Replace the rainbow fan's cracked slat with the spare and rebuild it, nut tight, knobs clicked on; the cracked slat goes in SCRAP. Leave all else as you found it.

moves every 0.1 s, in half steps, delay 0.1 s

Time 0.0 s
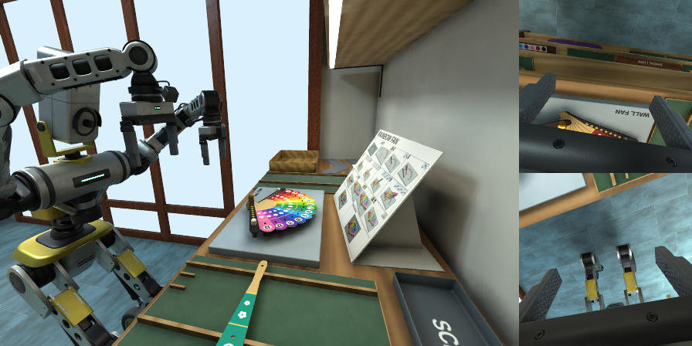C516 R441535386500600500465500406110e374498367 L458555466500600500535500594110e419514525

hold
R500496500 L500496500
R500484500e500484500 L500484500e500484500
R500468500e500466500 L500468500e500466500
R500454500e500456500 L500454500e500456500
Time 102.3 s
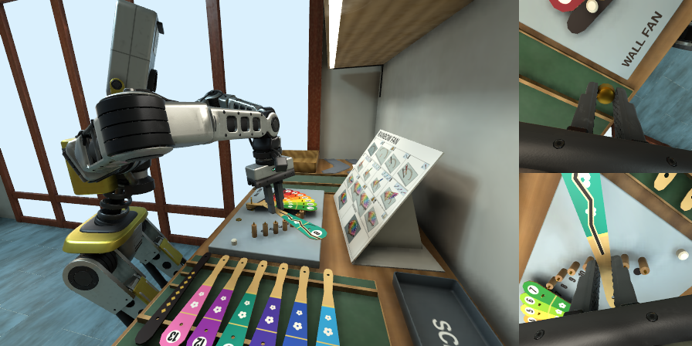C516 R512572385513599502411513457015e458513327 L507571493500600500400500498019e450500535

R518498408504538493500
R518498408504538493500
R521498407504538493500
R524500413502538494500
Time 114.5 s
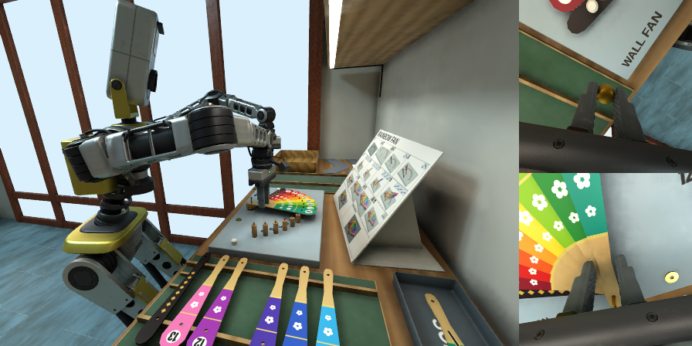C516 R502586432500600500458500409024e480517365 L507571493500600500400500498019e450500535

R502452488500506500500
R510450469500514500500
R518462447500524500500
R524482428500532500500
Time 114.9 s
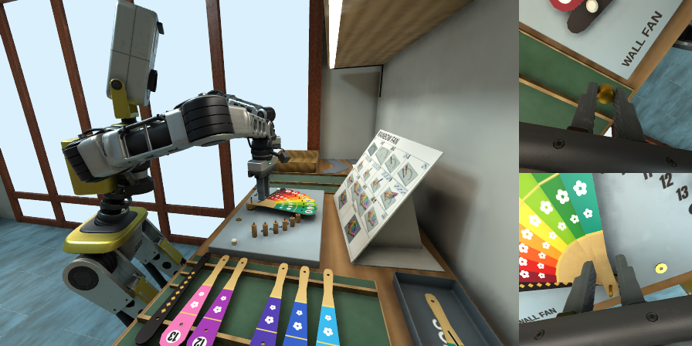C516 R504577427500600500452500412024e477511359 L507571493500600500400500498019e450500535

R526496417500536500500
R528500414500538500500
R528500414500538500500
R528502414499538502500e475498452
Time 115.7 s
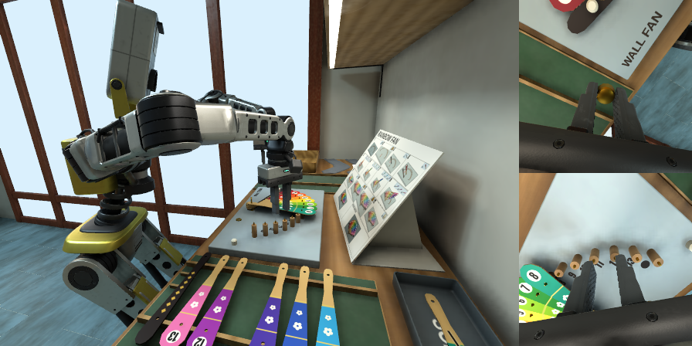C516 R515576392500600501413500451024e467513337 L507571493500600500400500498019e450500535

R528500414500538500500
R527500415500538500500
R527500415498538499500
R527500415498538499500
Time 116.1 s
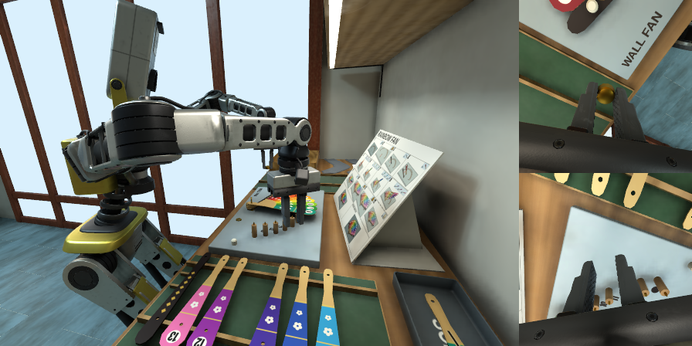C516 R521576374500600501403500477024e462515331 L507571493500600500400500498019e450500535

R528500414500538500500e486500486
R528500414500538500500
R527502418500538500500
R525510424499538502500
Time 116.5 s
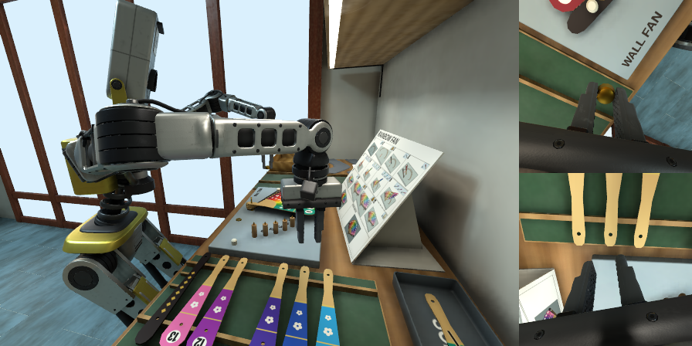C516 R527576355500600501400500506024e460516328 L507571493500600500400500498019e450500535

R522526437500530500500
R516544453498520499500
R509552468498510499500
R506544484
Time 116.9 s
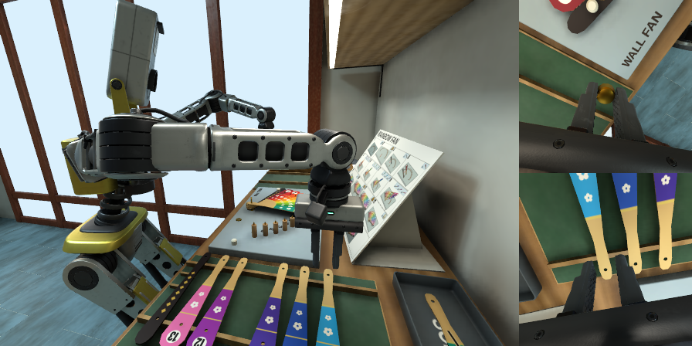C516 R531582343500600501403500525024e461520328 L507571493500600500400500498019e450500535

R503528497
R502512501
hold
hold
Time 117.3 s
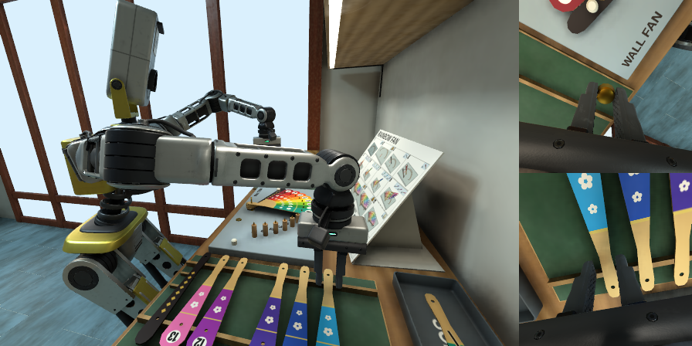C516 R532588342500600500403500525024e462522328 L507571493500600500400500498019e450500535

R500516500
R499530502
R499530502
R500518500
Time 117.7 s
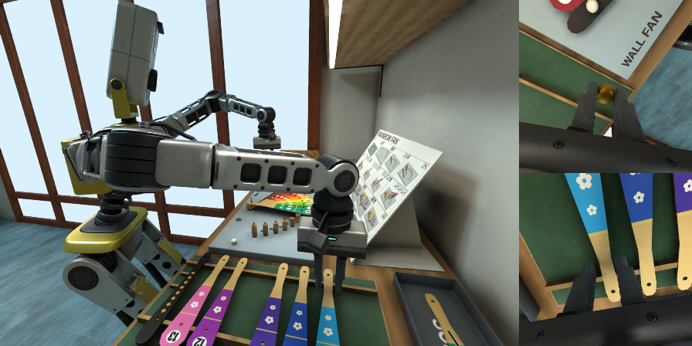C516 R532592342500600500403500525024e462524329 L507571493500600500400500498019e450500535

hold
hold
hold
R500500500500502500476
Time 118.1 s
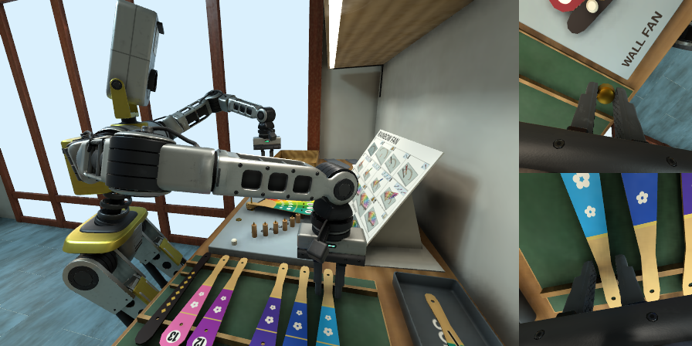C516 R532593342500600500403500525024e462524329 L507571493500600500400500498019e450500535

hold
R500500500500500500500
hold
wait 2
R500478500
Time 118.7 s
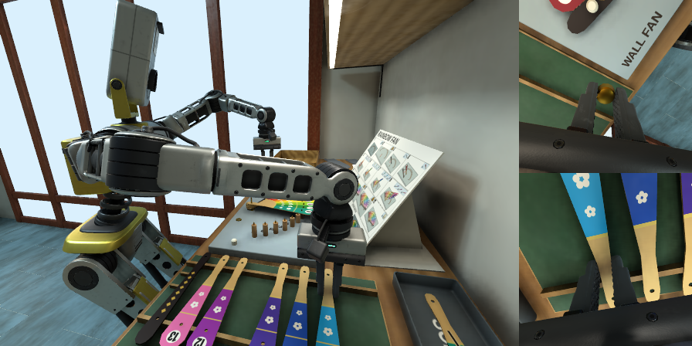C516 R532593342500600500403500526015e462524329 L507571493500600500400500498019e450500535

R499454502
R498430509
R494418519500498500500
R487430537500486500500e493462502
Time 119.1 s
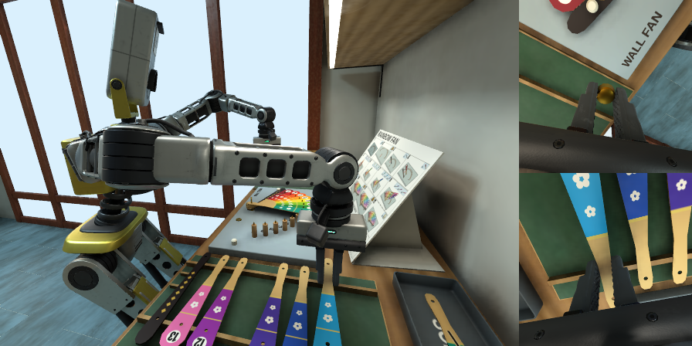C516 R532582343501600501403500526015e461519328 L507571493500600500400500498019e450500535

R480452554499474502500e495470503
R474476575499468502500e499482504
R470490588500464500500
R469498592502462501500
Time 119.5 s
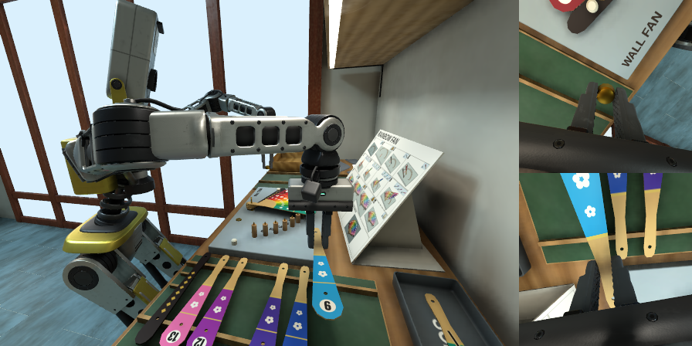C516 R527573356500600500400500507015e460514329 L507571493500600500400500498019e450500535

R468500593502462501500
R468502593502464501500
R468500593500464500500
R468500593500464500500e521486531
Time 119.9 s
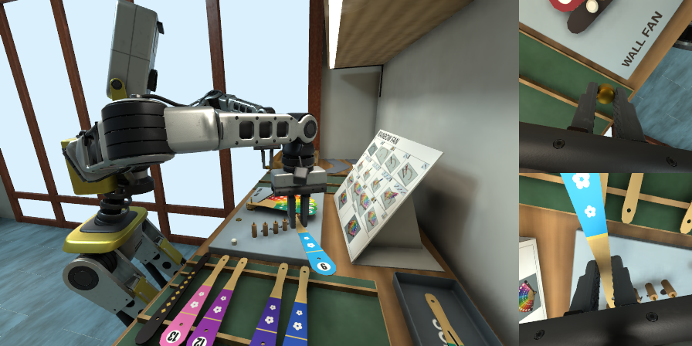C516 R520573376500600500402500479015e464513333 L507571493500600500400500498019e450500535

R468498593500462500500
R468498593502462501500
R468500593502464501500
R468502593500464500500
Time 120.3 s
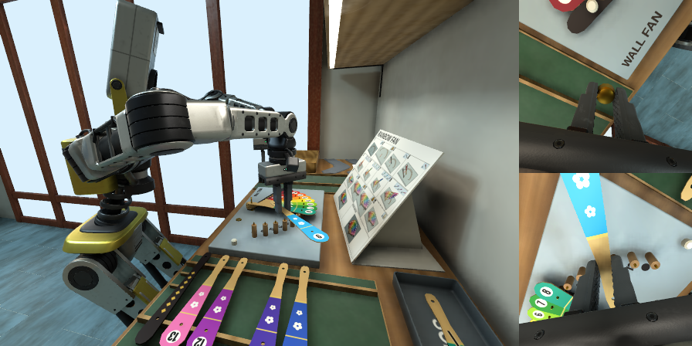C516 R513573396500600500412500453015e469511341 L507571493500600500400500498019e450500535

R467500595501462498500
R467500592500462500500e524490555
R468500591502464501500e524488562
R470502585502466501500
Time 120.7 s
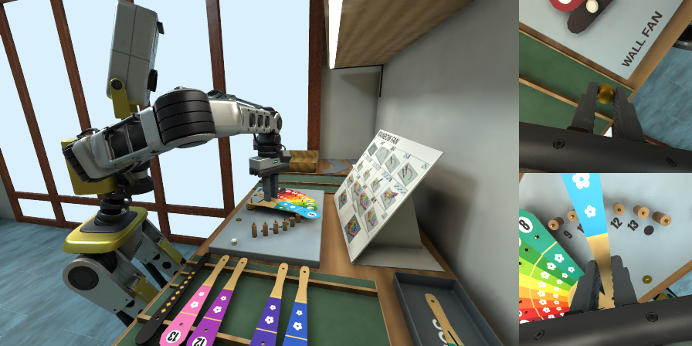C516 R506573416500600500428500431015e475509354 L507571493500600500400500498019e450500535

R476508574500470500500
R484520550500480500500
R491530526501490498500
R498530509
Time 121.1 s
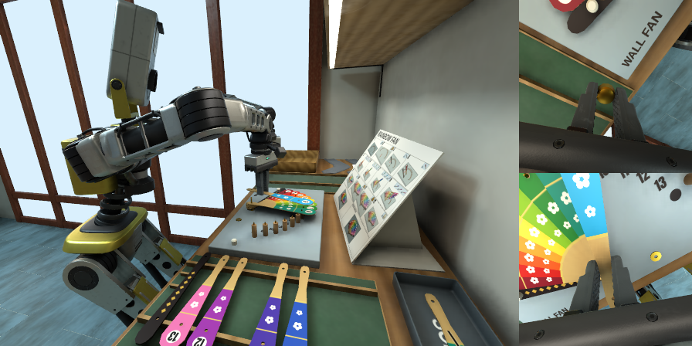C516 R502576430500600500442500419015e478511362 L507571493500600500400500498019e450500535

R499520502
R500510500
hold
hold
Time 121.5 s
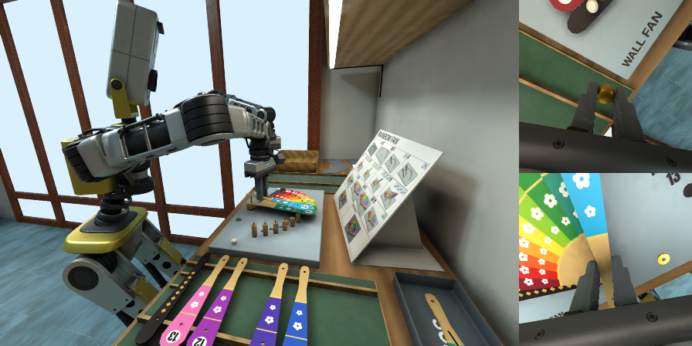C516 R501580430500600500442501418015e478512362 L507571493500600500400500498019e450500535

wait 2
R500502500
R500506500
R500508500
R500510500
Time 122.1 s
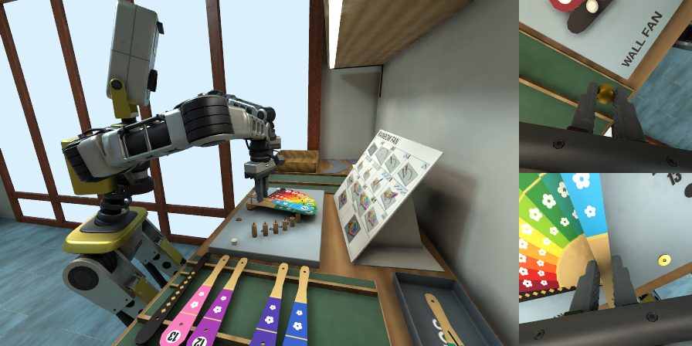C516 R501581430500600500442500418015e479513363 L507571493500600500400500498019e450500535

R500510500
R500510500
R500510500
R500512500
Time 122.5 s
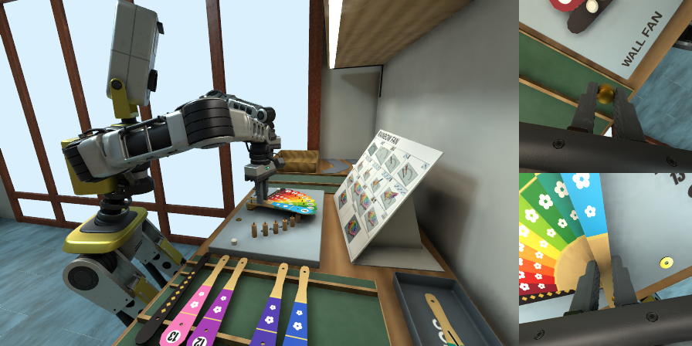C516 R501583430500600500442500418015e479514363 L507571493500600500400500498019e450500535

R500512500
R500510500
R500510500
R500508500
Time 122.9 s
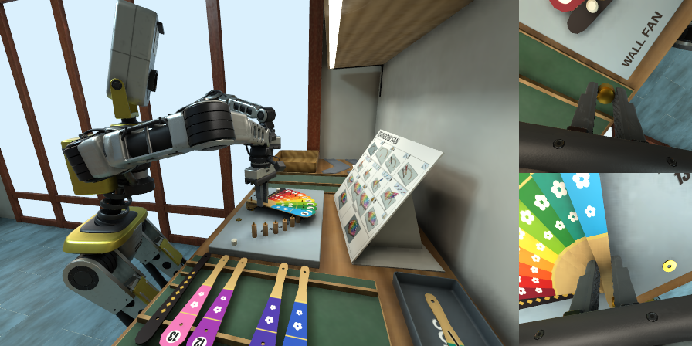C516 R501585430500600500442500418015e479515363 L507571493500600500400500498019e450500535

hold
hold
hold
R500500500500500500510
R500500500500500500509
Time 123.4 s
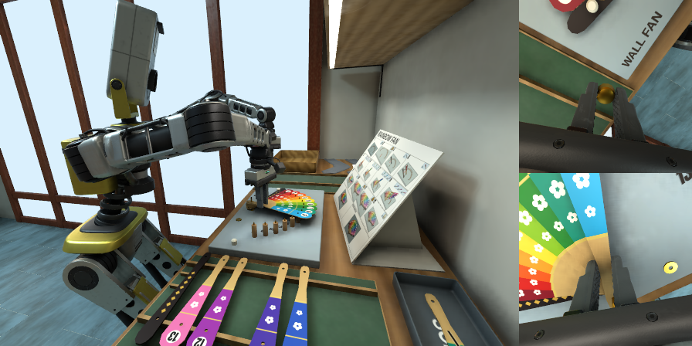C516 R501586430500600500442500418024e479515363 L507571493500600500400500498019e450500535

hold
hold
R500488500
R500468500
R502454488500504500500
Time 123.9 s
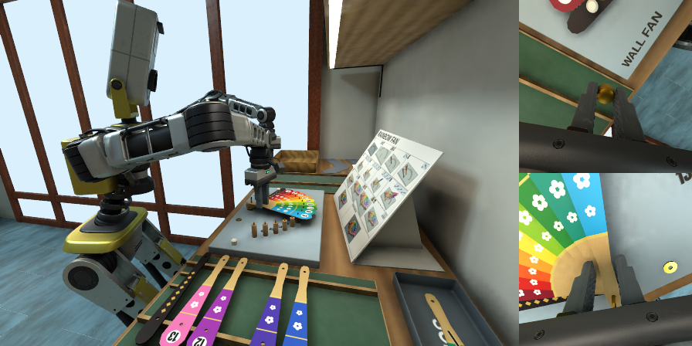C516 R501584430500600500442501418024e479514363 L507571493500600500400500498019e450500535

R507452467499514502500
R514464444499524502500
R516482425500530500500e475488440
R520496412500534500500e472494434
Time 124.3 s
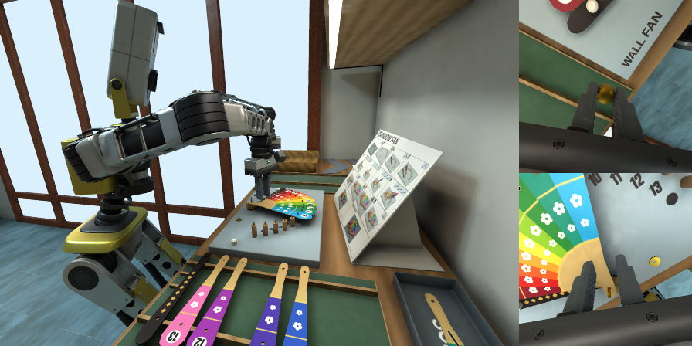C516 R503576422500600500433500426024e475510354 L507571493500600500400500498019e450500535

R519500409500538500500
R519500409500538500500
R519502409500536500500
R519500409499536502500
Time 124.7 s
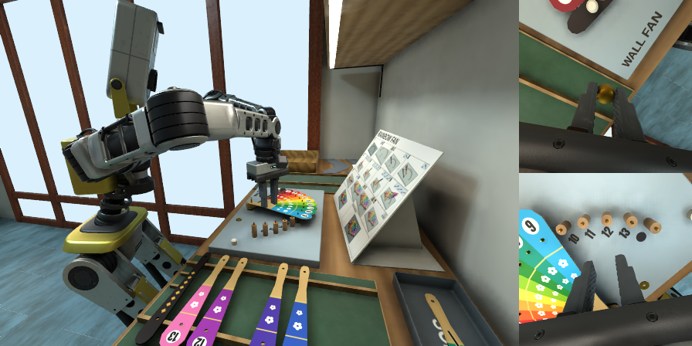C516 R507575402500600501415500447024e468512340 L507571493500600500400500498019e450500535

R521500410499538502500
R521500410500538500500e467502459
R519500409498536499500
R519498409498536499500
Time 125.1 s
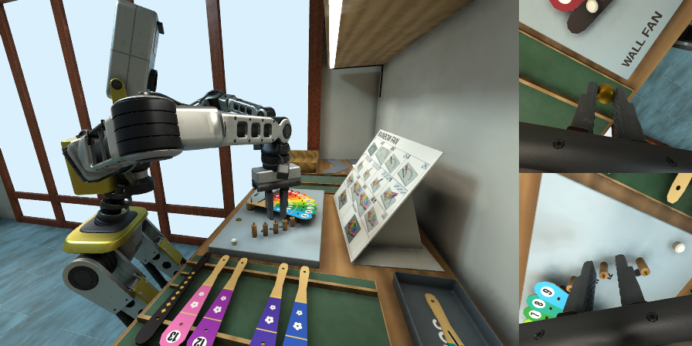C516 R512575383500600501404500472024e461513330 L507571493500600500400500498019e450500535

R519500409500536500500
R522502409500536500500
R521502410499538502500
R518504413499538502500
